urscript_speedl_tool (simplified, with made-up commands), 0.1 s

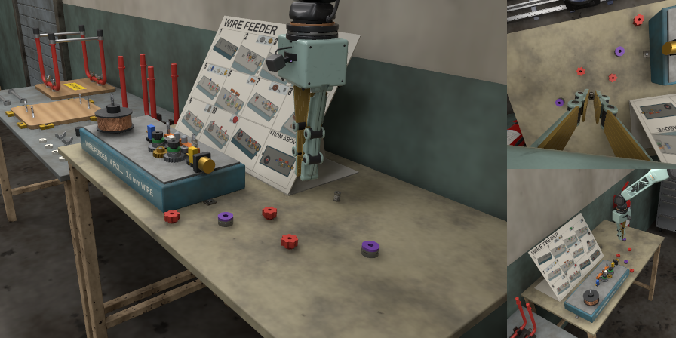R 106 347 859, 1 100 -1, -34 2 94, 13. Base. Camera 1308, 0 38 92, 100 -1 0

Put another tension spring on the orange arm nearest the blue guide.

speedl(in_tool([0.105, 0.218, -0.031, -0.02, 0.02, 0.05]), a=5)
rq_move(255)
set_base([0.000, 0.000, 0.00])
